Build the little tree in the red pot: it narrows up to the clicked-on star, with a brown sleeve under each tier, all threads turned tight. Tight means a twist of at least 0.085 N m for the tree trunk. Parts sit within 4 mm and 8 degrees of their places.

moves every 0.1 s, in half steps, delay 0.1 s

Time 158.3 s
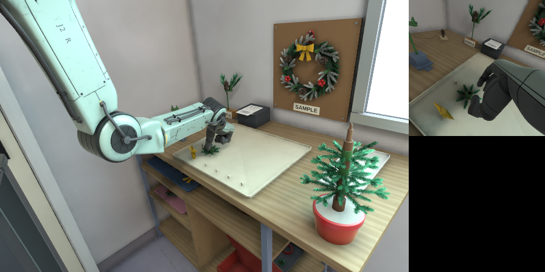C526 R495620469470593522559500581015t522532629i523580631m508552589r487549579e447549364

R484530513t500505500i500495500
R491524508
R496512502i501495500
R498504499t500499500i501495500
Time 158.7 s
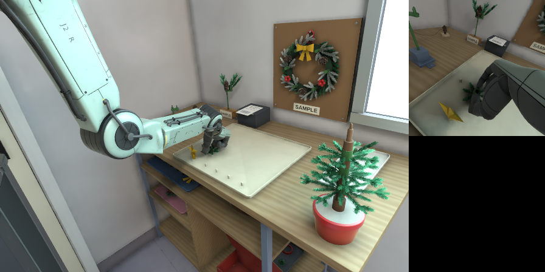C526 R492626472470593522559500581009t522536629i523576631m508552589r487549579e448549366

Rt500496500i501495500
Rt500498500i500499500
Rt500501500i500499499m500500499r500500499
Rt500504499i500497498m500500496r500500496
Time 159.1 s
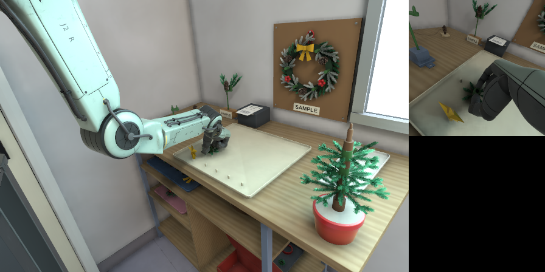C526 R492626472470593522559500581008t522535628i524572631m508552589r487549579e448549366

Rt501505499i501496498
Rm500500496r500500496
Rt501505498i501494498m500500496r500500497
Rm500500496r500500497
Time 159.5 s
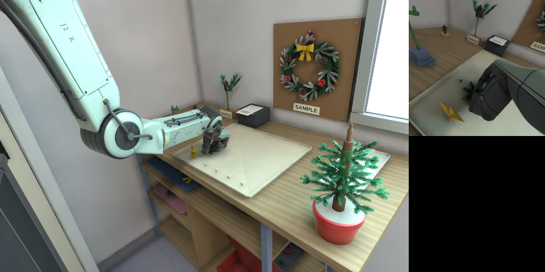C526 R492627472470593522559500581006t523537628i525572630m508552584r487549575e448549366

R498498499t500505499m500500496r500501497
R498484499m500500496r500501497
R501468498t500504499i501495498m500500496r500501497
R512452492501506498500t500502499i500497499m500501497r500501497
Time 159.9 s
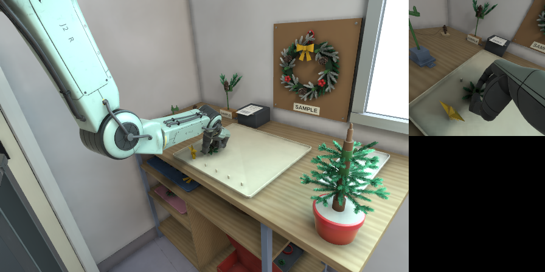C526 R492625472470593522559500581005t522537628i524571630m508553580r487550571e447549365

R523444480500514500500t500501499i500498499m500501500r500501499
R546438462500526500500t500502499m500500502r500500501
R566436443500538500500i501496498
R578436432500546500500t500503499m499500500r500501500
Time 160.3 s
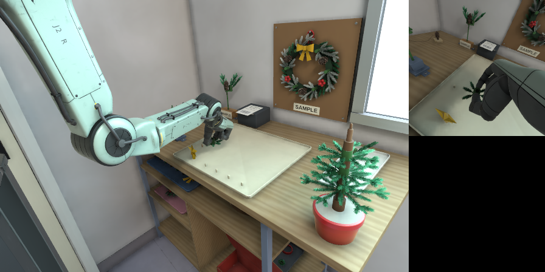C526 R498614467473593525567500574006t522537628i524572631m508553578r487551569e444550360

R583438425500550500500i501495498m500501498r500501498
R580438423500552500500t500504498
R575434422497552500500t500505498i501494498m500501498
R571430421497550500500
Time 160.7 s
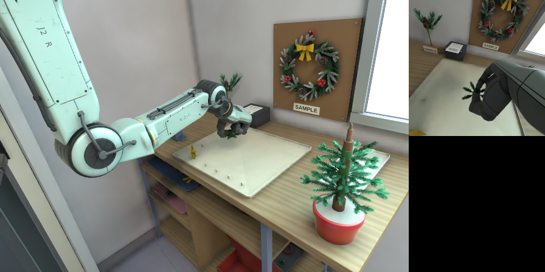C526 R517598449485592535592500540006t522537628i524571630m508554577r487551568e439550353

R567428420498548499500t501506498
R561426418498548499500i501494497r500501499
R559422417498548499500
R557420420497548500500
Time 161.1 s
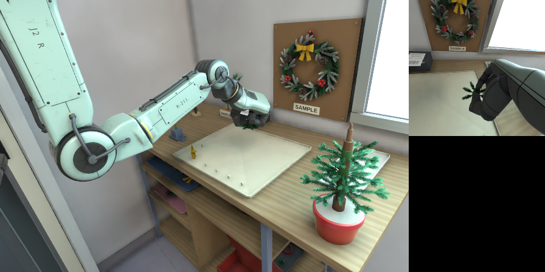C526 R530583434496592538600500509006t522537628i524571631m508554576r487551568e438550352

R554418420497548500500
R553418417497546500500
R552420416497546500500
R550426412497550500500
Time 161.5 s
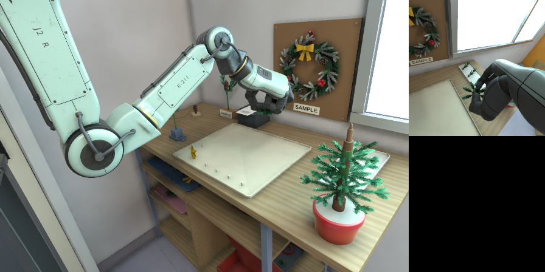C526 R543566416510593537596500474006t522537628i524571630m508554576r487552567e442550355

R548430408498552499500
R548438402498552499500
R545450395497554500500
R540468389499556502500
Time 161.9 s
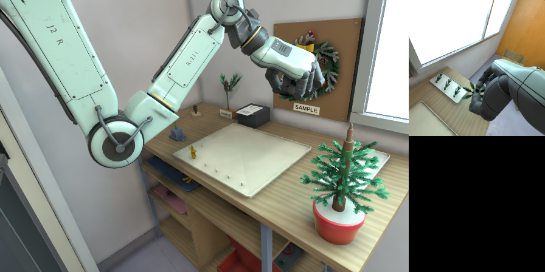C526 R555549392524592529576500436006t522537628i524571630m508554576r487552567e455548361

R533488385499556502500
R528506389497552500500
R523516401497546500500
R515524430497532500500
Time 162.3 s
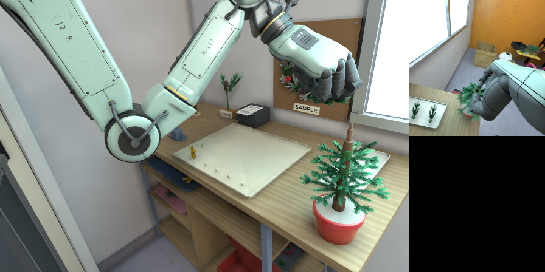C526 R561547370533593519549501413006t523537628i524571630m508554576r487552567e460547360

R507524462497518500500
R504516485497510500500
Rt500504498i501496498
Rt499502499i500497499m500499501r500499501
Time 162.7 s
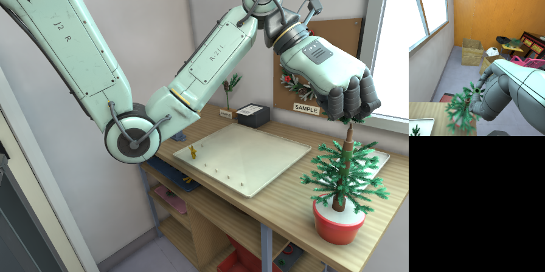C526 R563551359535593513534500406006t523537628i524571630m508554576r487552567e461547359

R500500500m500499502r500498503
Rt500502499m500499503
Rr500499503
hold
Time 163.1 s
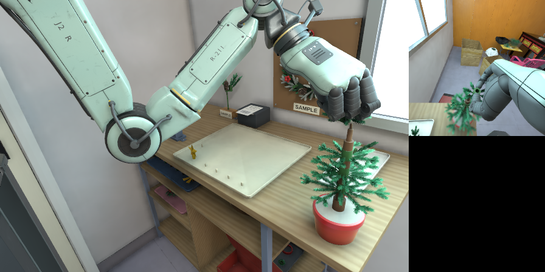C526 R563551360535593512533500406006t522537628i524571631m508553578r487550570e461547359

hold
R516506505
R530512511m500500501
R524516509
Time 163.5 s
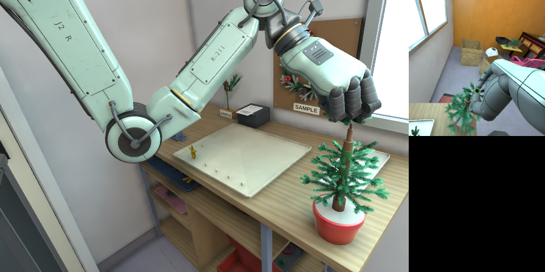C526 R565552360535593512533500406006t522537628i524571631m508553579r487550571e462547360

R507516503
R500516500
R497516500
R497518500
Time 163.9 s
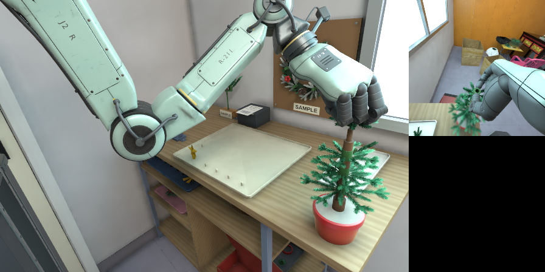C526 R568556361535593512533500406006t522537628i524571631m508553580r487550571e462547360

R500516500
R501510498
hold
hold
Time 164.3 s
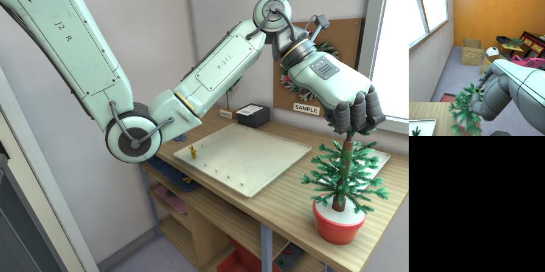C526 R568559361535593512533500406006t522537628i524571631m508553580r487550571e461547359

hold
R499510502
R502520501
R500522500
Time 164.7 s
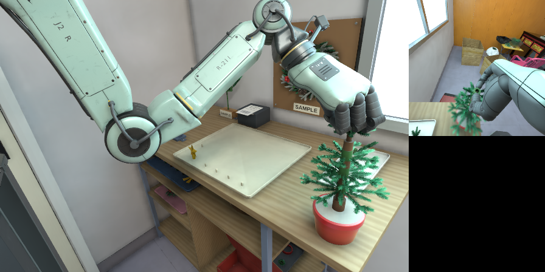C526 R567559361535593512533500406006t522537628i524571631m508553580r487550571e460547359

R500518500t500502500i501497499
R500512500t500501500i500499500
R500506500t500499500i500501500
hold
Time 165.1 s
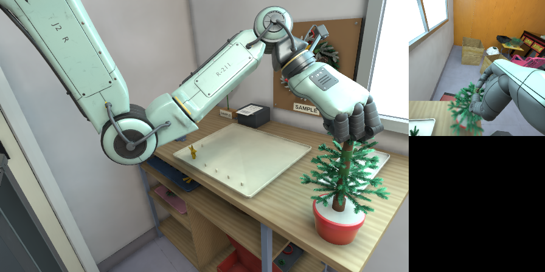C526 R568563361535593512533500406007t522537629i524572631m508553580r487550571e459548359

Rt500499500i500501500
Rt500499500i500501500
Rt500496500i499504500
Rt500493501i498509500m500500503r500499502
Rt500493501i498509500m500499506r500499505
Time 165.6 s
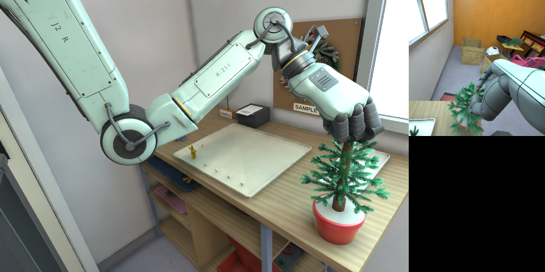C526 R568563361535593512533500406011t522534628i524574630m508553580r487550571e459548359

R496496499t500495500i499508500m500500507r500499506
R490484497m500500505r500499505
R476474491t500503500i500499500m500500504r500499504
R460466486t500503499i500497499m500500502r500500502
